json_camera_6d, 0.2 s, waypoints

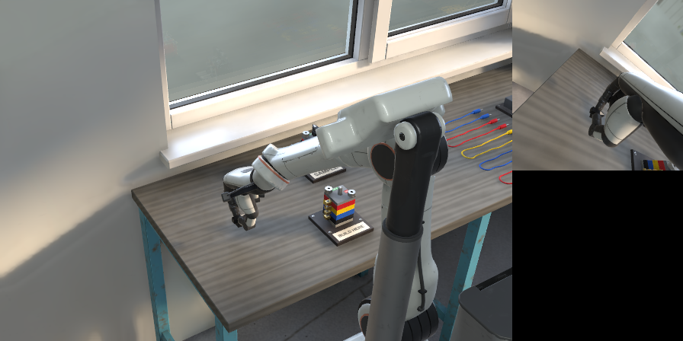R -40 125 1637, -1 78 62, -45 -56 70, 1, tips 25 50 154, 26 80 156, 9 64 89, -15 61 79, -31 60 72. Base. Camera 1128, 0 -81 -59
{"arm": {"position": [-0.040, 0.125, 1.637], "rotation": [-0.894, 0.270, -0.358, -0.449, -0.559, 0.697], "gripper": 0.001, "thumb": [0.025, 0.050, 0.154], "index": [0.026, 0.080, 0.156], "middle": [0.009, 0.064, 0.089], "ring": [-0.015, 0.061, 0.079], "little": [-0.031, 0.060, 0.072]}, "base": [0.000, 0.000, 0.000]}

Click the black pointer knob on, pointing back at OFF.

{"arm": {"position": [-0.020, 0.113, 1.636], "rotation": [-0.833, 0.332, -0.443, -0.553, -0.521, 0.650], "gripper": 0.000, "thumb": [0.025, 0.055, 0.152], "index": [0.027, 0.074, 0.153], "middle": [0.009, 0.063, 0.089], "ring": [-0.015, 0.061, 0.080], "little": [-0.030, 0.059, 0.073]}, "base": [0.000, 0.000, 0.000]}
